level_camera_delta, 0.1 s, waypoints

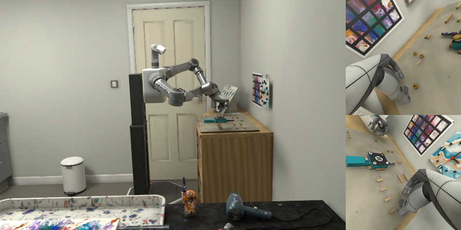R 334 412 2234, 0 100 0, 83 0 56, 6, tips 17 35 122, 18 67 124, 7 47 80, -10 44 71. L 463 479 2722, -1 100 0, -93 -1 37, 13, tips 16 -30 122, 18 -71 124, 7 -47 80, -11 -43 71. Base. Camera 1437, -1 18 98, 100 4 0

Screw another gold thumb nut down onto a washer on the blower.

R500500500500500500499t500500500i500500500m500500500r500500499 L501512500500500499499t500500500i500500500m500500500r500499499 B500500500
